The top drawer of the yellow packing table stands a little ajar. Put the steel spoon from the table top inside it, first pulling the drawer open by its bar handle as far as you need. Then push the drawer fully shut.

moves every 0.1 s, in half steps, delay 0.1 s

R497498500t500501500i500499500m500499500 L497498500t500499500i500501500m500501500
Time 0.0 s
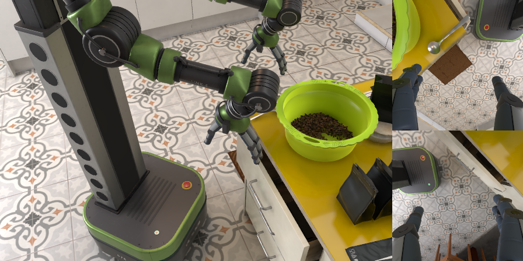C546 R511689416500600500589500453126t500425646i512574647m488574647e447604425 L546700522500600500411500546126t500575645i512426647m488426647e483610528

R502506504503496490500t500509500i500491500m500491500 L494506495495504496500t500491500i500509500m500509500
R508520512508492478500t500512500i500488500m500488500 L489520485488512490500t500488500i500512500m500512500
R512526517511486465500t500511500i500489500m500489500 L482528478481520485500t500489500i500511500m500511500
R513520516512484458500t500510499i500490499m500490499 L476528475480524481500t500489500i500511500m500511500
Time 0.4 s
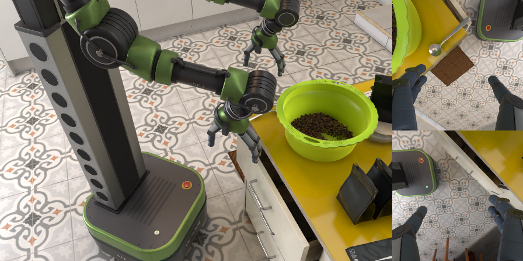C546 R512690416505600502589497455116t500433646i512566647m488566647e445605426 L546701521502600497413503548117t500568646i512434647m488434647e481610528

R507510514511482455500t500511500i500489500m500489500 L474520476480526481500t500489500i500511500m500511500
R504502511510482454500t500511500i500489500m500489500 L471514476480526481500t500489500i500511500m500511500
R504500511509480455500t500512500i500488500m500488500 L472512477480526481500t500489500i500511500m500511500
R504500511506480455500t500511500i500489500m500489500 L474516476481526479500t500489500i500511500m500511500
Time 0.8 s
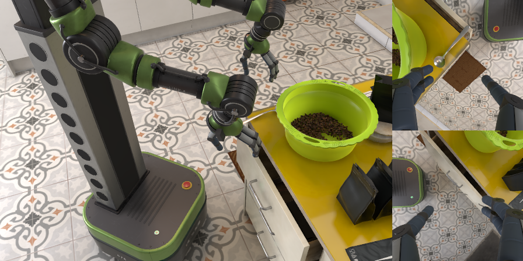C546 R515693419532594511590474464087t500447646i512551647m488551647e434609427 L541705516512598483423520561088t500553646i512448647m488448647e472612530

R505504512503480456500t500511500i500489500m500489500 L474518476481526479500t500489500i500511500m500511500
R507506514501480454500t500511500i500488500m500488500 L474520476481526479500t500489500i500511500m500511500
R509508515499480455500t500512500i500488500m500488500 L474520476482526478500t500489500i500512500m500512500
R507506514496480455500t500512500i500488500m500488500 L474520476484526479500t500488500i500512500m500512500
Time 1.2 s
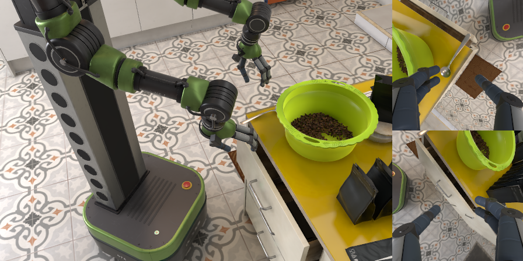C546 R517693422553582518584452474061t500460646i512538647m488538647e424612430 L538708512520593470437536568062t500540646i512461647m488461647e462613531

R507506514493480455500t500512500i500489500m500489500 L474518476485526477500t500488500i500512500m500512500
R507506514493480455500t500509498i500493499m500493499 L474518476485526477500t500494499i500504499m500504499
R507506514490482455500t500504500i500496500m500496500 L472518474485526477500t500484495i500513497m500513497
R504506514489482457500t500508498i500493499m500493499 L472518474486526476500t500495499i500504499m500504499
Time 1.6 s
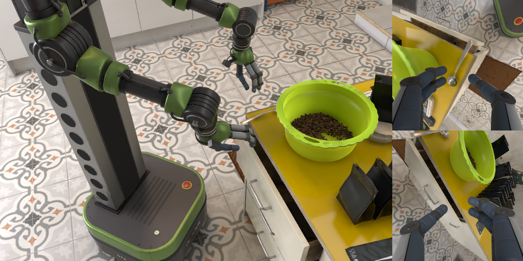C546 R519694424569569523572433484038t500472646i512527647m488527647e416613432 L534711508525588459451548573040t500529646i512472647m488472647e454613533

R504504514485482459500t500516495i500487497m500487497 L471518476486526476500t500487496i500511498m500511498
R504504514482482459500t500505499i500496499m500496499 L471518476488526474500t500505502i500498501m500498501
R505502512479484459500t500494502i500503501m500503501 L472516477488526474500
R504502514478484458500i500507502m500507502 L471516476490526474500
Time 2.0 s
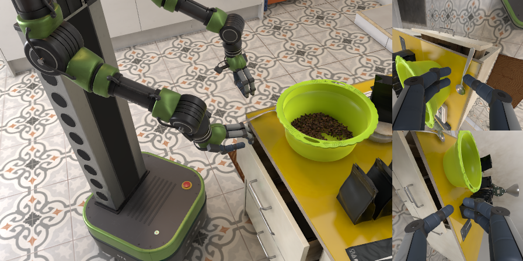C546 R520695426581552526554416497017t500484642i512518645m488518645e410613433 L530715503530580448470560575021t500519643i512480645m488480645e447613535

R502500510481488466500t500493502 L477512481492520478500
hold
R499500502
hold
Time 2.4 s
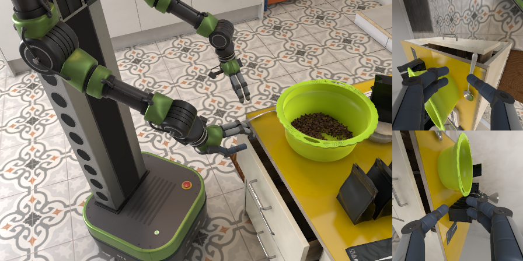C546 R521695428588538528536407511033t500474646i512525647m488525647e407613434 L526717499533573440488566574033t500526645i512476646m488476646e443612536

hold
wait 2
R499500502
R499504502 L500498500
R497508500e500510500 Le494508501
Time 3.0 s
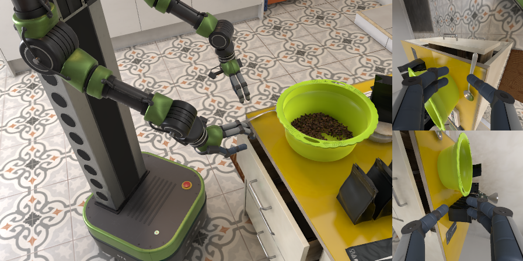C546 R521695428588537528536407511033t500474646i512525647m488525647e407613434 L526717499533573440488566574033t500526645i512476646m488476646e443612536

R497512500e497516500
R497516500e497520500 L497498500e487518503
R499518502e499522502 Le486520504
R499522502e500524500 L497498500500502500500e485522503
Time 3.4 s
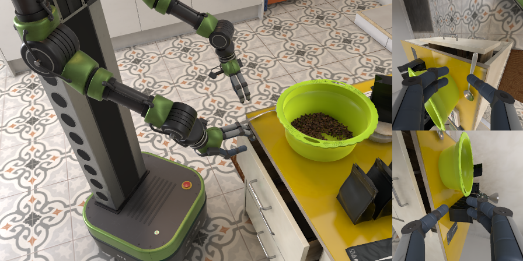C546 R521697428588537528536407511033t500474646i512525647m488525647e407615434 L526717499533573440488566574033t500526645i512476646m488476646e442614536

R499526502e500530500 Le483526504
R498530499e500532500 Le482530503
R498534499e500536500 Le481532505
R497538500e500540500 Le478534505
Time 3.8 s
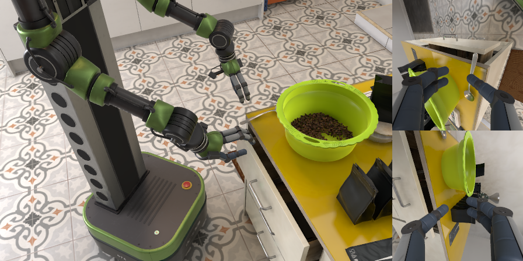C546 R521701428588537528536407511033t500474646i512525647m488525647e407620434 L526717499533573440489566574033t500526645i512476646m488476646e439618537

R499540502e500542500 Le478538505
R499544502e500546500 Le478540505
R499546502e500548500 Le478542505
R497548500e500550500 Le478544505
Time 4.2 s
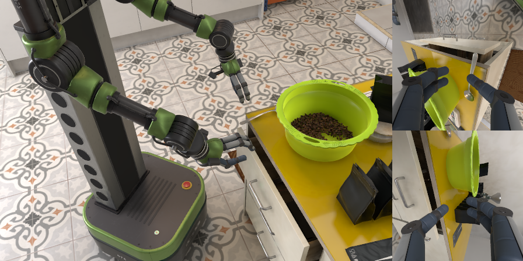C546 R521708428588537528536407511033t500474646i512525647m488525647e407627434 L526717499533573440489566574033t500526645i512476646m488476646e435624538

R497550500e500552500 L500496500e481546505
R498552499e500552500 Le481546505
R500554500e503552500 Le481546505
R500556500e503552500 Le483546504
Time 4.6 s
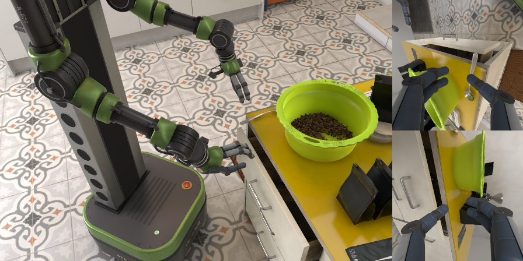C546 R521716428588537528536407511033t500474646i512525647m488525647e407636434 L526717499533573440489566574033t500526645i512476646m488476646e432632539

R499556502e503552500 Le485548503
R497558500e503552500 L497500500e485548503
R497558500e503552500 Le487548503
R497554500e501552498 Le487548503
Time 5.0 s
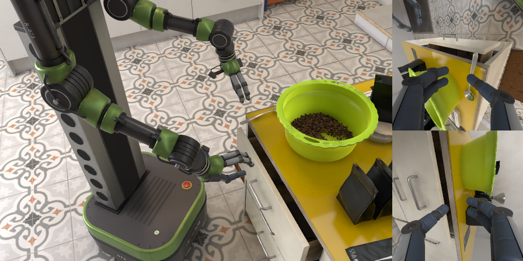C546 R521727428588537528536407511033t500474646i512525647m488525647e407645434 L526717499533573440489566575033t500526645i512476646m488476646e429640539

R499552502e500552500 Le490548502
R499550502e500552500 Le490548502
R499552502e500552500 Le492548501
R498550499e500552500 Le493550502
